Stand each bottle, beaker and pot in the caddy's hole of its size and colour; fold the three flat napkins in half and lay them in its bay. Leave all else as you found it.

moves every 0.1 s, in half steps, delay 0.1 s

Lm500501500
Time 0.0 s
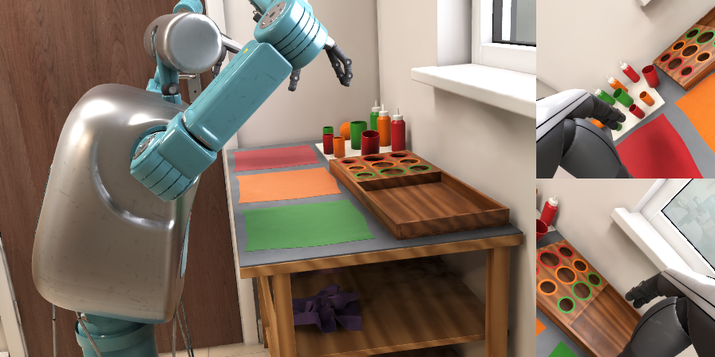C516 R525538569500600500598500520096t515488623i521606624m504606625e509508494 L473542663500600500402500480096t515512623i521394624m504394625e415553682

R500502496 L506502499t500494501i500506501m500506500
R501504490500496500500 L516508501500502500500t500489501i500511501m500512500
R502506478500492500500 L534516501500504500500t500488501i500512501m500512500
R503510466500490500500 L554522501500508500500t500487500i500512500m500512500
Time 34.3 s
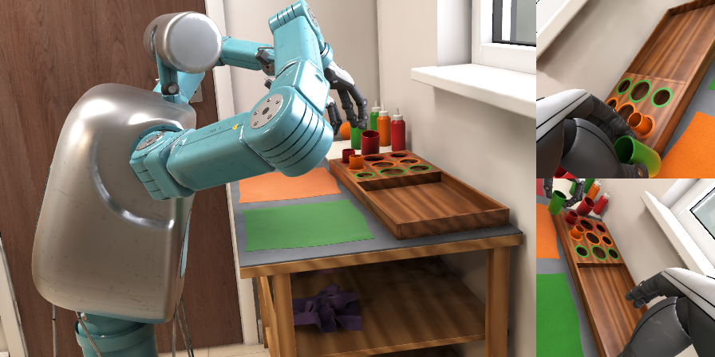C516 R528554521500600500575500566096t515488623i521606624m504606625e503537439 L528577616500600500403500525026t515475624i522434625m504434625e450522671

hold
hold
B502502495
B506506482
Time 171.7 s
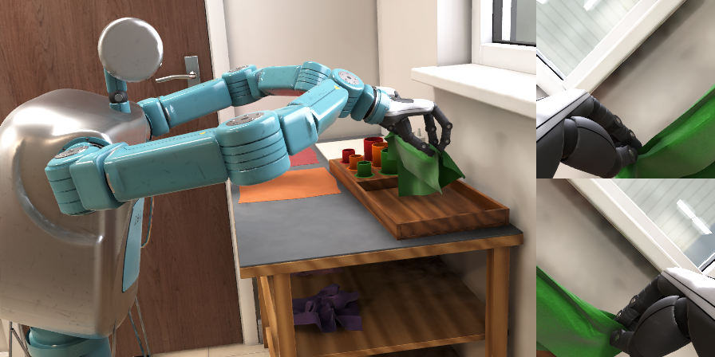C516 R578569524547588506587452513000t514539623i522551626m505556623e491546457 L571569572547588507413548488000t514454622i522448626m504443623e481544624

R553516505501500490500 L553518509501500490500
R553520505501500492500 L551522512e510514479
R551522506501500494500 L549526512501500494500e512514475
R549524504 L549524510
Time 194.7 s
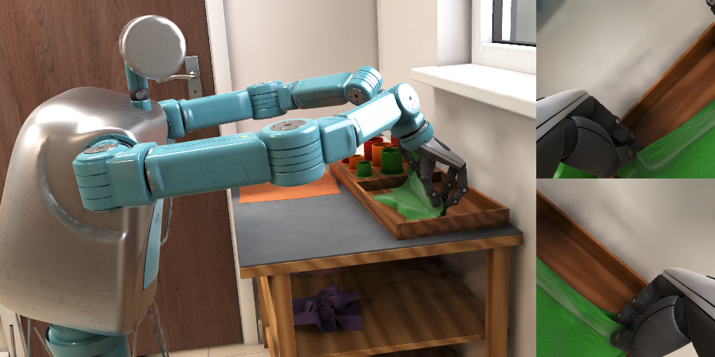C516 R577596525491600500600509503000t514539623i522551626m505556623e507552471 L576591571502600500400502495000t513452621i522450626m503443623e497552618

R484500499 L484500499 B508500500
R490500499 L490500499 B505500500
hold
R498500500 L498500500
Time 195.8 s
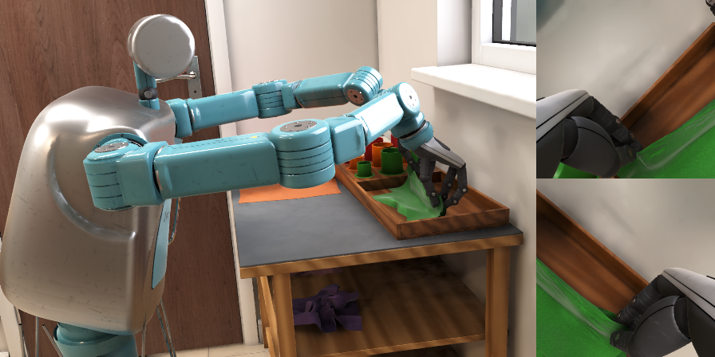C516 R577596525491600500600509503000t514539623i522551626m505556623e509552469 L576591571502600500400502495000t513452621i522450626m503443623e499552620

R506506499500500496500 L508514501
R508510499500500496500 L512518503
R508512499499500494500 L514522503500502502500
R508512499501500494500 L514522501
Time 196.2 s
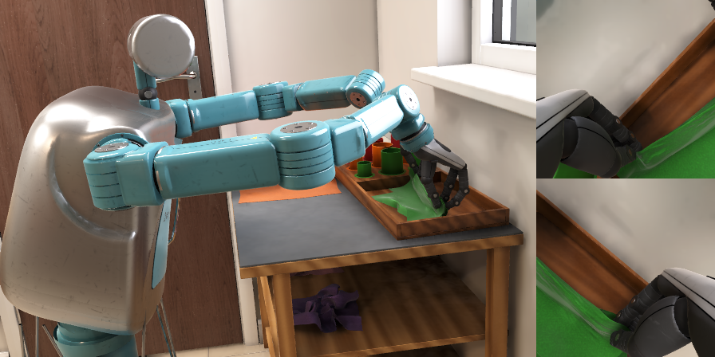C516 R579598525494600499600506503000t514539623i522551626m505556623e509553469 L579595571501600500400501495000t513452621i522450626m503443623e499554619

R508510497501500494500 L514522501
R508510497 L514522501
R506512499500500496500 L514522503500502500500
R506512499499500494500 L514520503
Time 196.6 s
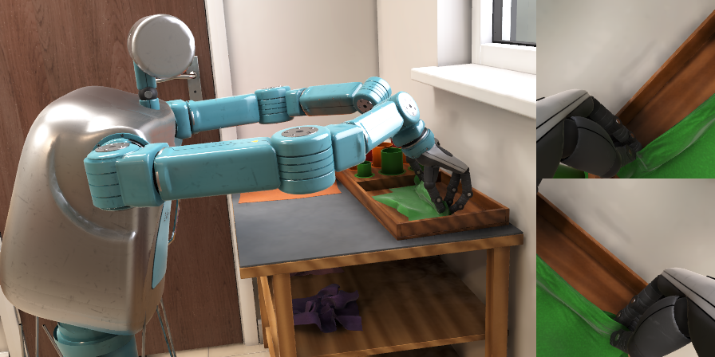C516 R580600525497600500600503503000t514539623i522551626m505556623e509554468 L581599571501600500400501496000t513452621i522450626m503443623e500556616

R506508497 L510514501
R504504498500500498500 L506508501500500500500
hold
L500504502
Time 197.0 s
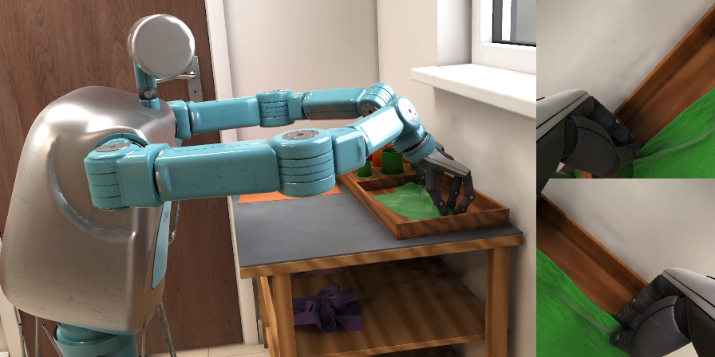C516 R581601525500600500600500503000t514539623i522551626m505556623e509555468 L583601571500600500400500497000t513452621i522450626m503443623e500557615

R502502498 L500502502
hold
hold
hold
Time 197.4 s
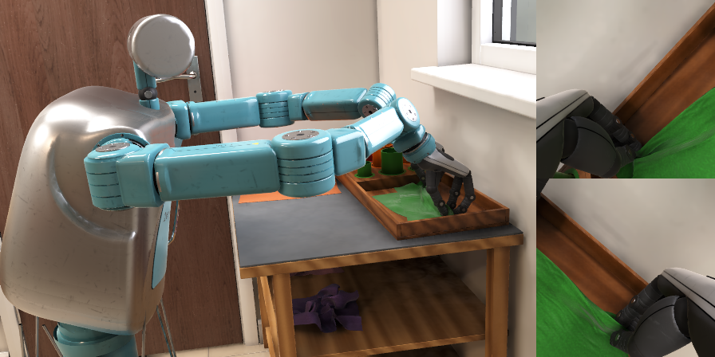C516 R581601525500600500600500503000t514539623i522551626m505556623e509555468 L583601571500600500400500497000t513452621i522450626m503442624e500558615

hold
Rt504525488i497477488m499496498 Lt506480489i497520490m501506497
Rt503512495i499491495m499501500 Lt504495497i498507496m501501499
Rt501496501i500509500m499506502 Lt503512502i500491500m501495501
Rt501490502i499513500m500507502 Lt503518504i500487501m500494502
Rt501487503i499514500m500507502 Lt505521504i500485500m500494501
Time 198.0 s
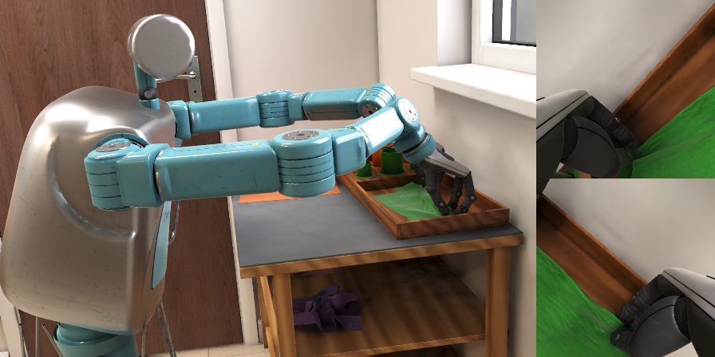C516 R581601525500600500600500503003t515539622i522554625m504560624e509555468 L583601572500600500400500497000t512456621i522445625m504440624e500558615

Rt500491502i499508500m500504501 Lt502512502i499491500m500497501
Rt500497500m500501500 Lt500504500i500497499
Li500501500
Ri500499500
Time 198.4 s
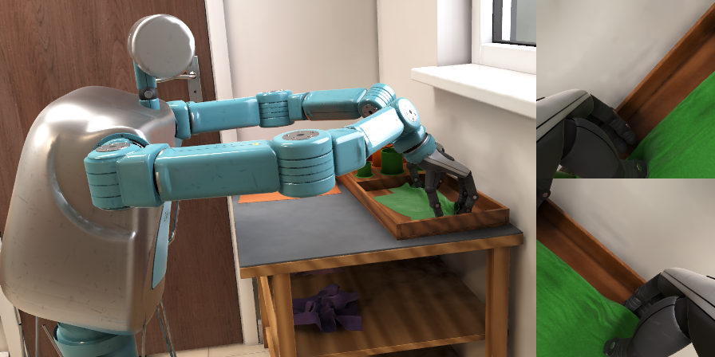C516 R581601525500600500600500503020t515529624i521564625m504565625e509555468 L583601572500600500400500497020t515471624i521436625m504435626e500558615

Lt500499500
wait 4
R500494500 L500494500
R500486502 L502486500
R502472502 L502472500
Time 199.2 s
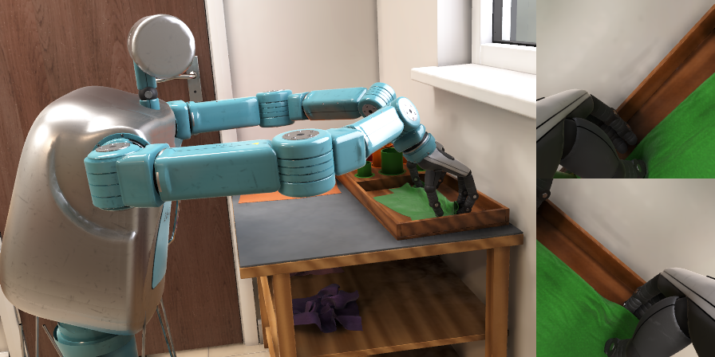C516 R581600525500600500600500503020t515529624i521564625m504565625e509555468 L583600571500600500400500497020t515470624i521436625m504435626e500557615

R502460502 L502462500
R500456500500502500500 L502456500500502500500
R494460501t500497500i500504500m500503500 L498460500t500503500i500497500m500497500
R480470500500506500500t500491500i500509500m500509500 L486472503500506502500t500509500i500491500m500492500
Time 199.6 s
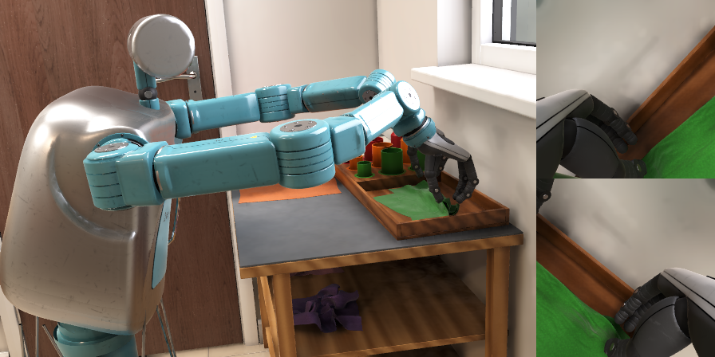C516 R581592525500600500600500503021t515529624i521565625m504565625e509551469 L583592571500600500400500498021t515471624i521435625m504435626e500553614

R466482501500512500500t500486500i500514500m500514500 L475480508500510502500t500514500i500486500m500487500
R458488502500514500500i500512500e494484482 L467488513500514500500t500512500i500488500m500488500e488492547
R458492502500512500500 L467492513500514500500
R468496499500510500500 L475494510500510502500
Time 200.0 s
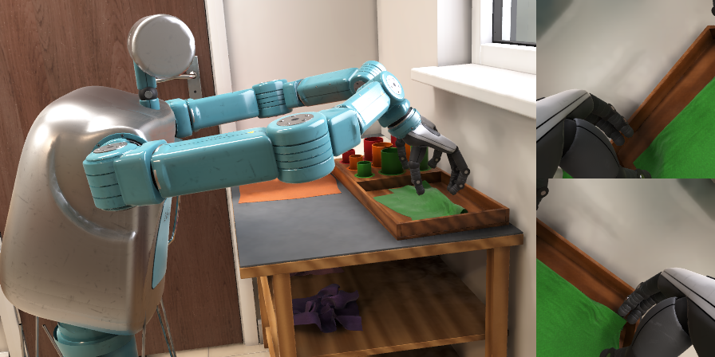C516 R573588525500600500600500494048t515516624i521579625m504579625e508548465 L577589574500600500400500506048t515484624i521421626m504421626e498552622

R480498500 L484496503498506502500
R490498501500502502500
L498500502
hold
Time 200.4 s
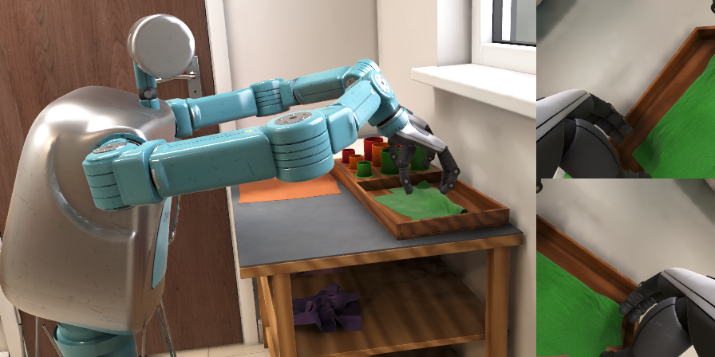C516 R570588525500600500600500491049t515515624i521580625m504579625e508548464 L575588574499600500400499509050t515485624i521421625m504420626e497552625

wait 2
R502504500i500499500 L498504498m500501500
R504508500500498498500 L498510498500498500500
R504516500500494498500 L496516500500494498500
R506524497500492500500 L494522499500492498500
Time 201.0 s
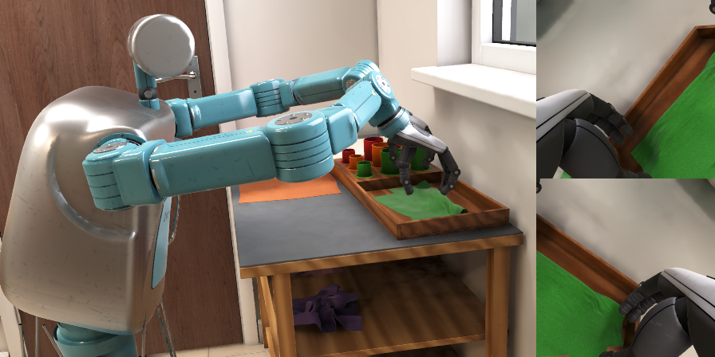C516 R571589525501600500600499492049t515514624i521579625m504579625e508549464 L575589574499600500400499508050t515485624i521421625m504421626e497553625

R506528497500492500500 L492526497502492498500
R508528497500492498500 L492528499502492498500
R508526499500492498500 L490528499500492498500
R506528499500492498500 L492528499500492500500
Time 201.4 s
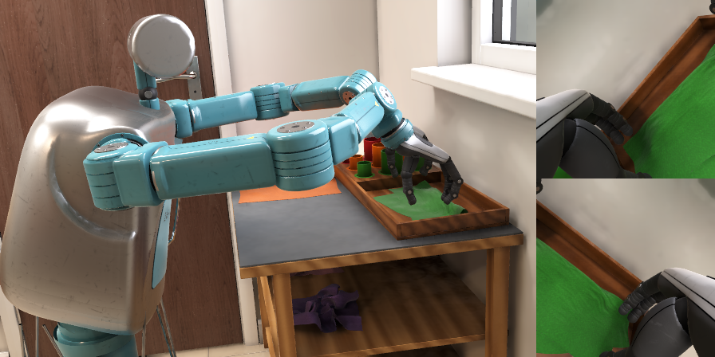C516 R572595525501600500600499498049t515514624i521579625m504579625e508552463 L573595574501600500400501502049t515486624i521421625m504421626e497556626

R504528498 L496528500500494500500
R502526498500498500500 L498524498
R500520500 L498520500
R500512500 L500512500
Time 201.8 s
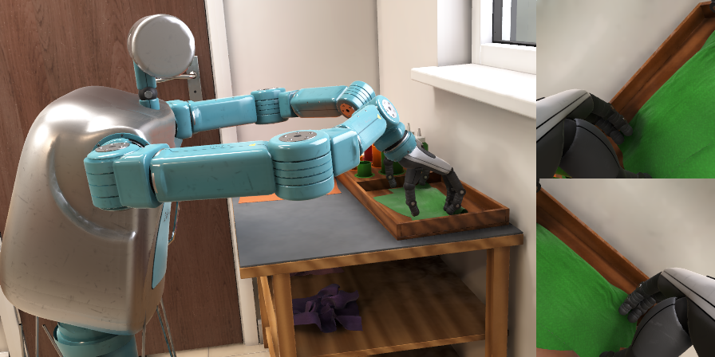C516 R573600525501600500600499501049t515514624i521579625m504579625e508555462 L572600574501600500400501498049t515486624i521421625m504421626e496558627

L500506500
hold
L500500500
hold
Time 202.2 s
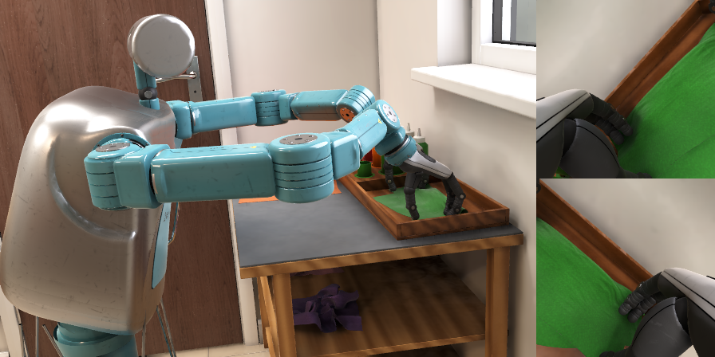C516 R573601525502600500600498501049t515514624i521579625m504579625e508555462 L572602574501600500400501499049t515486624i521421625m504421626e496559627

hold
R500502500 L500500500
R500506500 L500504500
R500508500 L500508500
R500508500 L500510500
R500508500 L500510500
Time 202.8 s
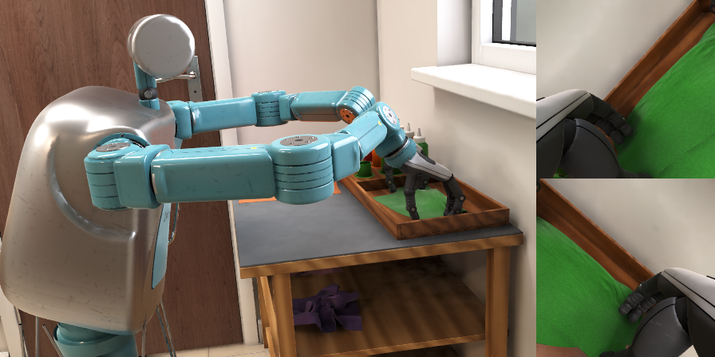C516 R573602525502600500600498501049t515514624i521579625m504579625e508556462 L572602574502600500400502499049t515486624i521421625m504421625e496559627

R500512500 L500512500i500501500
hold
Rm500499500
Rt500500501
Lt500499500m500499500
hold
R502512500
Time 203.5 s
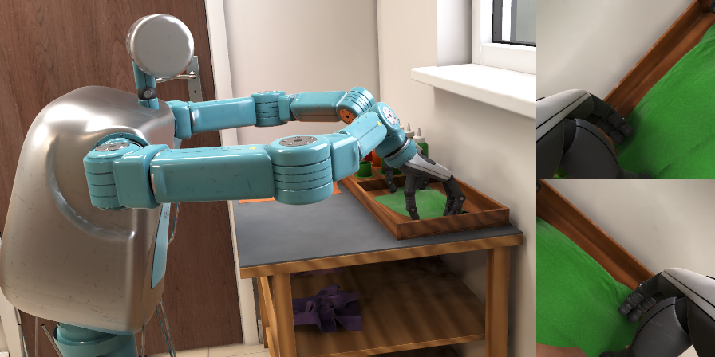C516 R573602525501600500600499501048t515515625i521579625m504579625e508556462 L572602574502600500400502499049t515485624i521421625m504421625e496559627

hold
Rm500500501
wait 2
R500512500500500502500m501500500 L500512500500500502500i499500500
R502512500499500506500 L500512500500500504500
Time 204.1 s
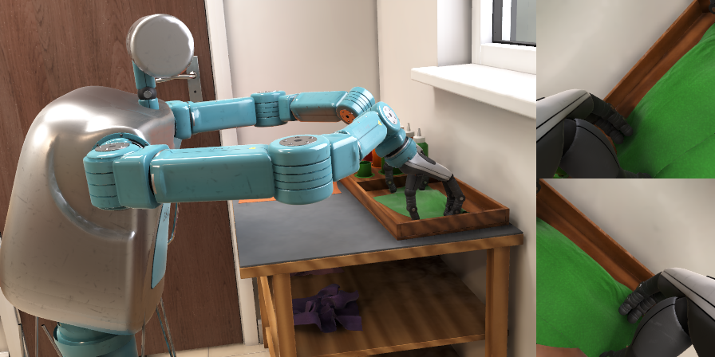C516 R573602525501600500600499501048t515515625i521579625m504578625e508556462 L572602574502600500400502499049t515485624i521421625m504421625e496559627

Rm501501500 Lt500499501
Rm500501501 L500512502
Rt500501499
Lm500500501
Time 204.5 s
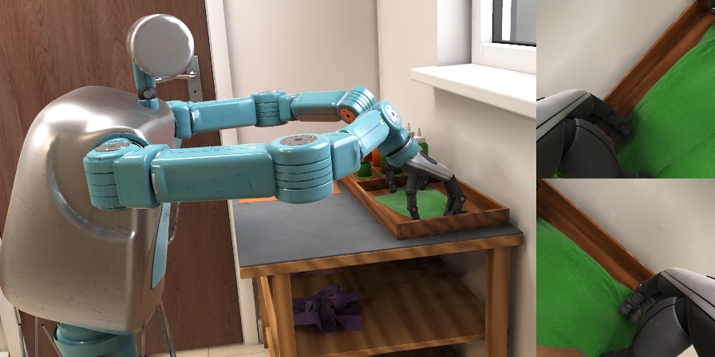C516 R573602525500600500600500501049t515514625i521578625m504578625e508556463 L572602574501600500400501499049t515485625i520421625m504421625e497559626

Ri501501500m500502501 Lt500501500i501500500
Lt500501499
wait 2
Rt500503500i500498500m500498501 Lt500497500i500503500m500503501
Rt500505500i500495500m500496500 L500512500500498504500t500495500i500505500m500505500
Rm500496500 L500514500i500505500
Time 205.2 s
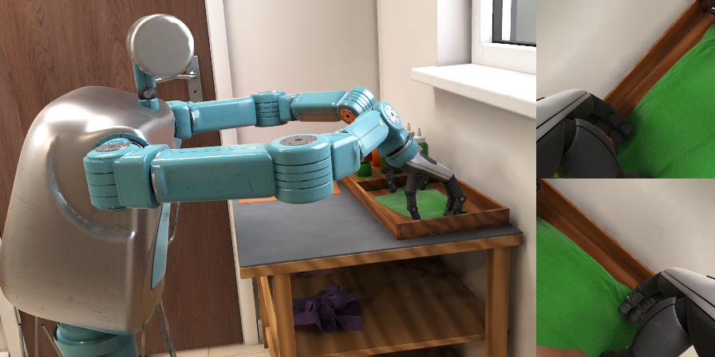C516 R573602525500600500600500501044t515517624i521577625m504577625e508556463 L572602574501600500400501498045t515483624i521423625m504423625e497559626

R498512500t500504500i500495500m500495500 Lt500496500i500505500m500505500
Rt500503500i500495500 Lt500496500i500505500m500505500
Rt500503500m500496500 Li500505500
Rt500503500i500495500m500496500 Lt500496500i500506500m500504500
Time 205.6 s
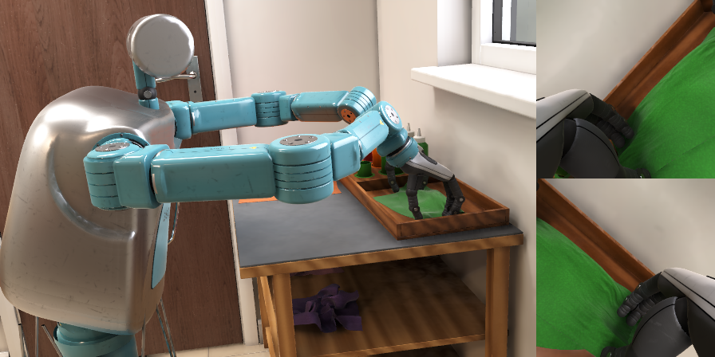C516 R573602525500600500600500501036t515521624i521573625m504572625e508556463 L572602574501600500400501498036t515479624i521427626m504429625e497559626

R498514500t500503500i500495500m500496500 Lt500496500m500504500
Rt500503500i500495500m500496500 Lt500496500i500506500m500504500
Rt500504500i500495500m500496500 Lt500496500i500506500m500504500
Ri500495500m500496500 Lt500496500i500506500m500504501
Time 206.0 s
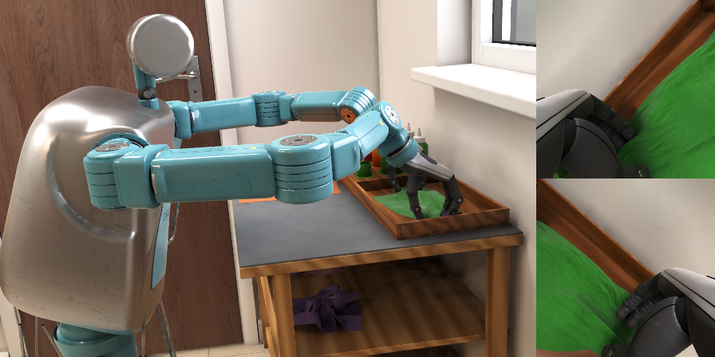C516 R573602525500600500600500501030t515523624i521570625m504568625e508556463 L572602574501600500400501498029t516476624i521430626m504433625e497559626

Rt500504500i500495500m500496501 Lt500496500i500507499m500504500
Rt500504500i500495500m500496501 L498514502t499496500i500507499m500505500
Rt500504500i500494500m500496500 Lt499496500i500506500m500505500
R498512500t500504500i500494500m500495500 L498512502t499495500i500504500m500504500
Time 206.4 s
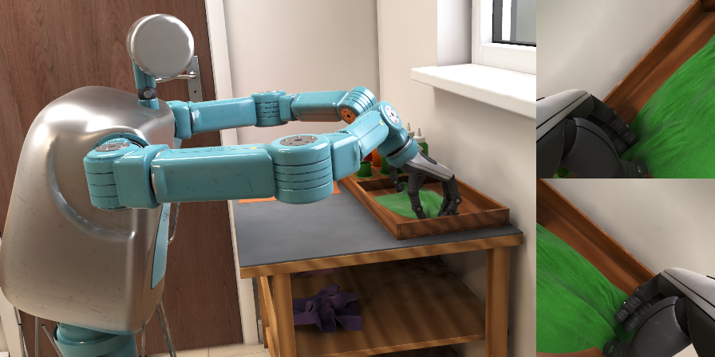C516 R573602525500600500600500501021t516527624i521565626m504563625e508556463 L572602574501600500400501498019t516472624i521437625m504438625e497559626

Rt499504500i500494500m500495500 Li500505500m500504500
R498514500t499504500i500494499m500495500 Lt500495500i500506500m500504500
Rt500504500i500493499m500495500 Lt500495500m500504500
Rt500505500i500494500m500495500 Lt500495500i500506500m500504500
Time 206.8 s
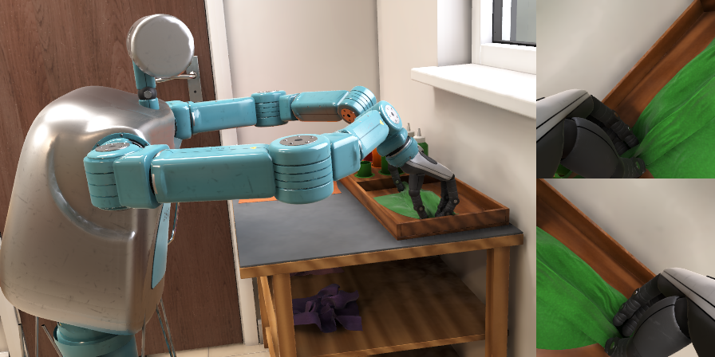C516 R573602525500600500600500501011t515531625i521558625m505556625e508556463 L572602574501600500400501498008t515466625i521443626m504443625e497559626

R500512500t500505500i500495500m500495500 L500514500t500494499i500507499m500505500
Rt500506500i500494500m500495500 Lt500493499i500502499m500505500
R500514500t500502499i500493499m500494499 Lm500505500
Ri500493498m500499499 Lt500499500m500506500
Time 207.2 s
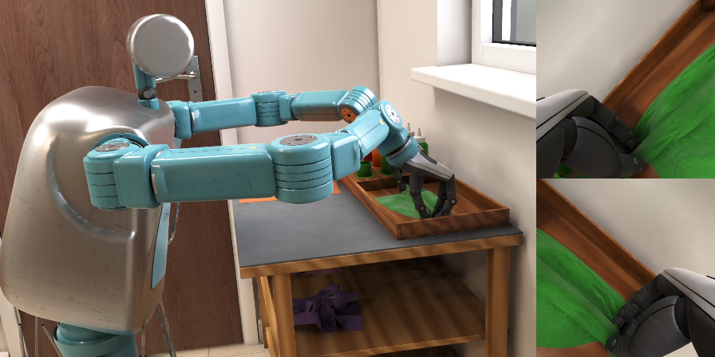C516 R573602525500600500600500501005t515533625i522552626m504552626e508556463 L572602574501600500400501498002t515463625i522445626m504447626e497559626

Rt501510497i499495498m500497498 Lt501492497i499507498m500502498
Rt502523493i498488495m500494497 L498512502t502479492i498515495m500505497
Rt503534486i498481491m500490495 Lt504468485i498522490m501509494
Rt504534484i498479489m501490495 L500512502t505466483i498523489m501510494
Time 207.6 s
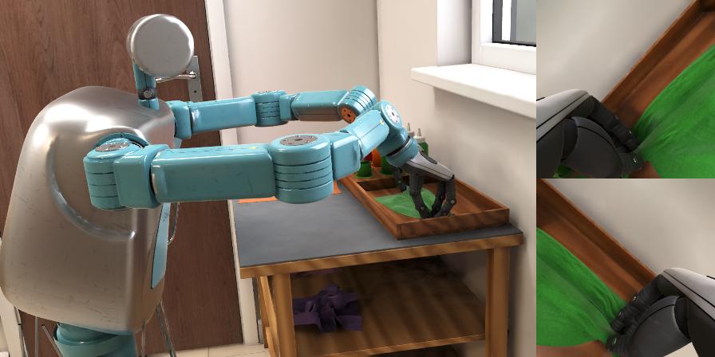C516 R573602525499600500600501502000t515537624i520550625m504550624e508556463 L572602574500600500400500498000t514462624i520447625m504449625e497559626

hold
L500514500
Rm499490495
hold
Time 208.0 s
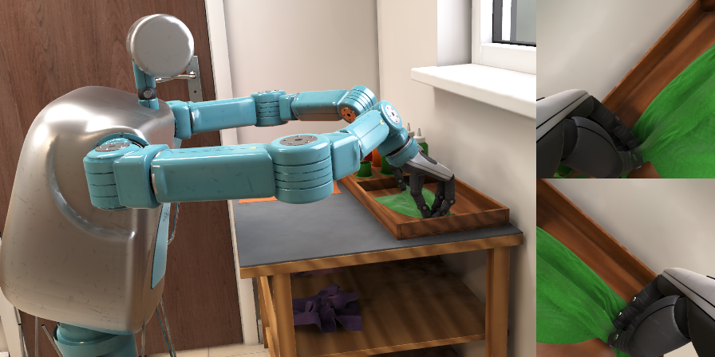C516 R573602525499600500600501501000t516537624i521550625m507550624e508556463 L572602574500600500400500498000t515462624i522447625m505449625e497559626

hold
R500506500500498502500 L498508500
R500496500500496500500 L498500498500498502500
R500480498500494500500 L496482498500494502500
R498460498500492500500 L494464497500492502500
R498448500500492500500i498478489 L492450497500494500500m500510495
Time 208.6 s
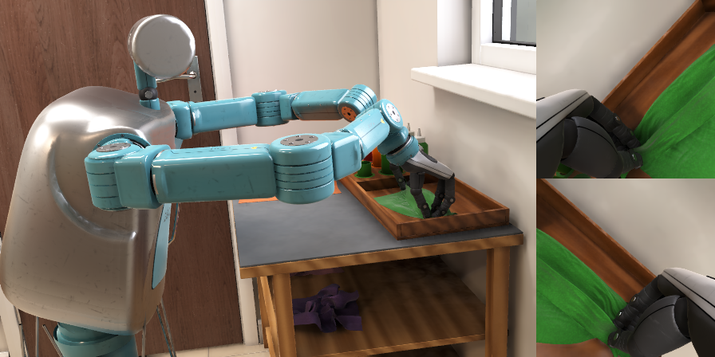C516 R573600524499600500600501505000t516538624i521550625m507550625e508554462 L572600574499600500400499495000t515461624i522447626m505449625e497557626

R498448500500492500500 L490450497500494500500
R498450500 L490450497
R498450498500496500500 L490450495502496502500
R498452498500496500500t504533484 L488450497502496502500i497523489
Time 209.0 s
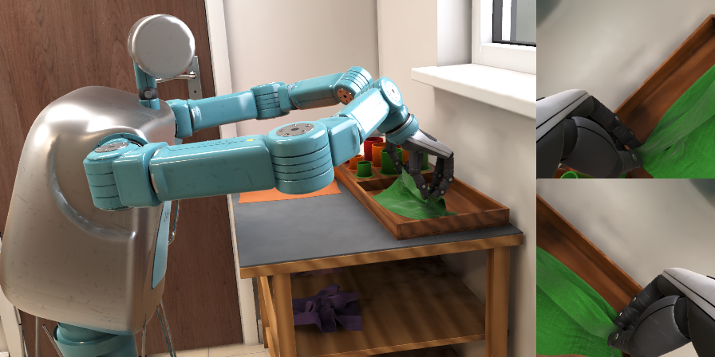C516 R572588524499600500600501509000t516537624i521550625m506550625e507550462 L570589573500600500400500491000t515461624i522447625m504449625e497552625

R500454498e496472500 L490454497500496500500e498470498
R500466498500498500500 L492466499
R500480500 L494480501m501510494
R500492500
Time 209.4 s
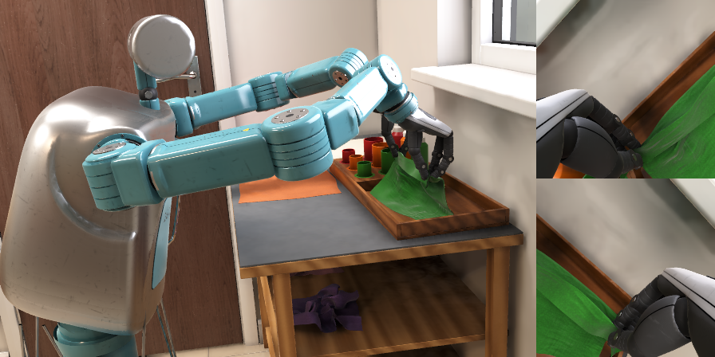C516 R572580524499600500599501512000t516538624i521550626m506550625e507545462 L567580572499600500401499489000t515462624i521448626m503450625e497547624

Lt505466483
Lm502510495
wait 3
L500500500
R500500500
R498494500500500498500 L498494500
R496486498 L494484499500498498500
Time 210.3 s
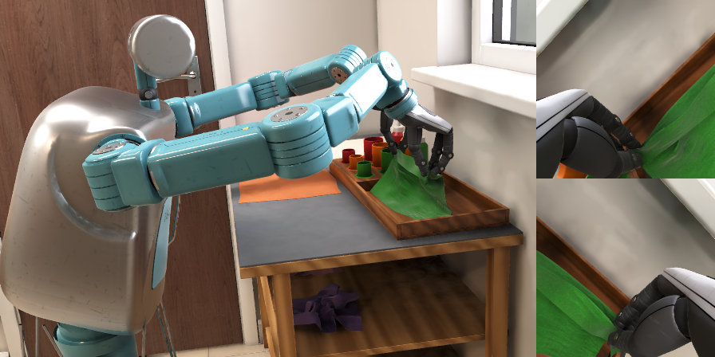C516 R572579524500600500599500512000t516538624i521550626m506550625e507545462 L567579572499600500401499489000t515462624i521448626m502450625e497547624

R490472499502498496500 L488470497502498496500
R486460497501498494500 L482458498501498494500
R484452497501498492500 L480452498501498492500
R484450497501498492500 L480450498501498492500
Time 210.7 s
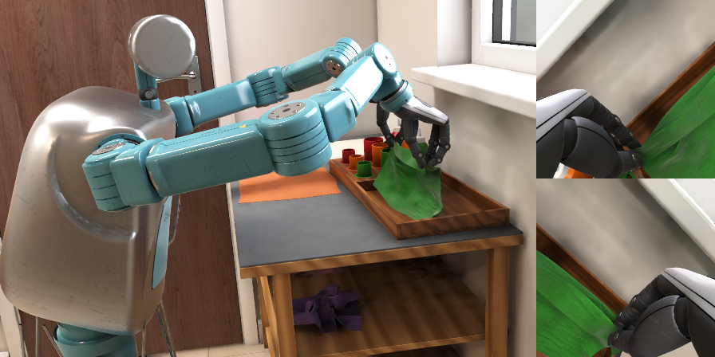C516 R570571524504600501599496513000t516538624i521550625m506550625e505542460 L564571572504600501401504487000t515462624i521448626m502450625e496543626

R484450497501498492500 L478450496501498492500
R482450496501498492500 L478450496501498492500
R480450498499498492500e489472487 L478450496501498492500e488472505
R478452496501500492500 L476450496501498492500e488470505
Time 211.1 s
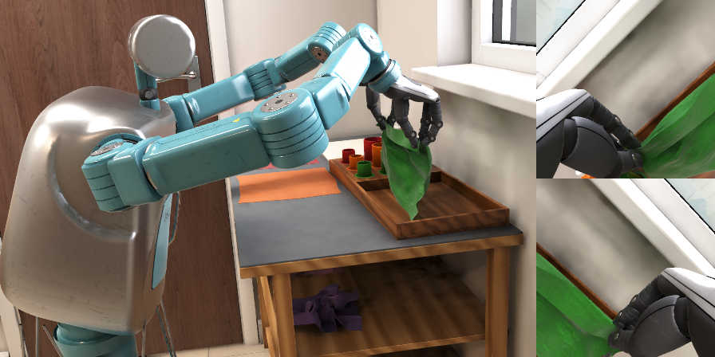C516 R566561523510600502598490514000t516537624i521550625m506550625e504537457 L560561571510600502401510486000t515462624i521448626m502450625e494538626

R476452496501500490500 L474452496501498492500e488472505
R473452494501500490500 L473452494501500492500
R476454496501500492500 L475454494501500492500
R478456496501500492500 L475456494501500492500
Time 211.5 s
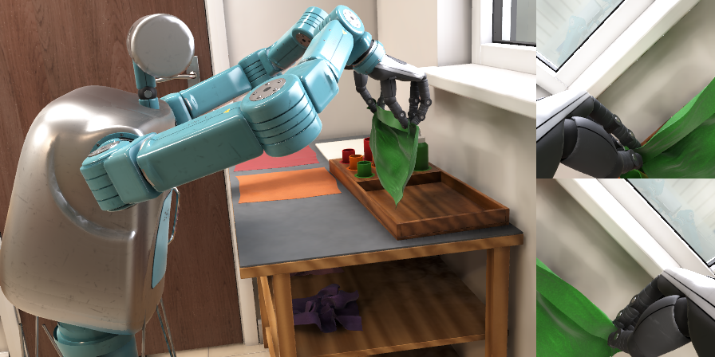C516 R562551522517599502597483514000t516537624i521550625m506550625e501532454 L555551570516599503402516486000t515462624i521448626m502450624e492533627

R482468496 L482466496501500494500
R488480497500500496500 L490480499500500496500
R496492500 L496492498
hold
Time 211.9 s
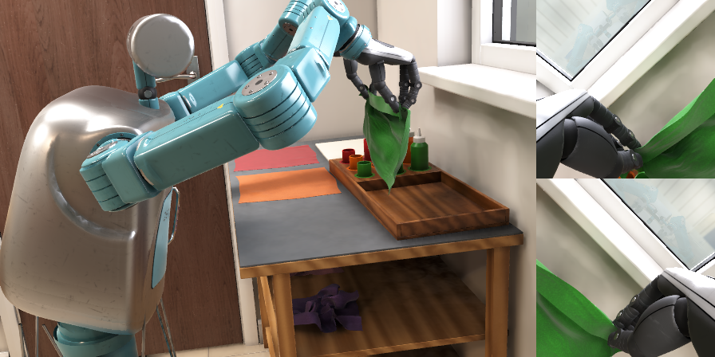C516 R558545522521598503597479514000t516537624i521550625m506550625e500531453 L552545570520598503403520486000t515462624i521448626m502450624e491530627

hold
R500500500
hold
hold
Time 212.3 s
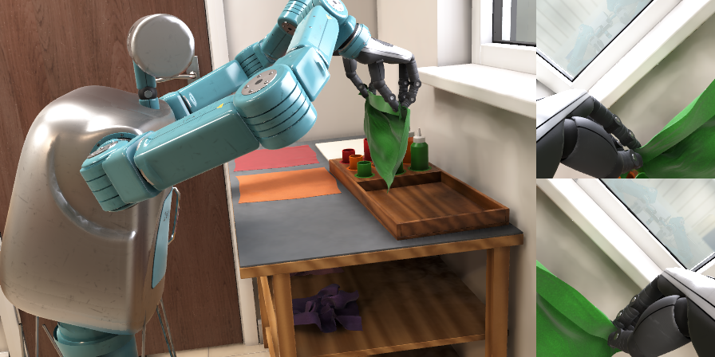C516 R558545522521598503597479514000t516537624i521550625m506550625e500530453 L552545569520598503403520486000t515462624i521448626m502450624e491530627

hold
hold
hold
hold
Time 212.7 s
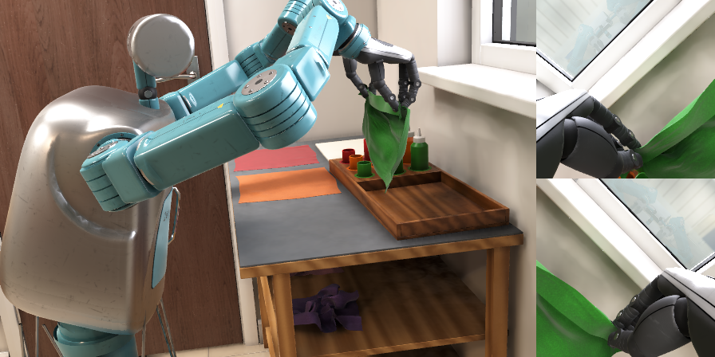C516 R558545522521598503597479514000t516537624i521550625m506550625e500530453 L552545569520598503403520486000t515462624i521448626m502450624e491530627

hold
hold
hold
hold
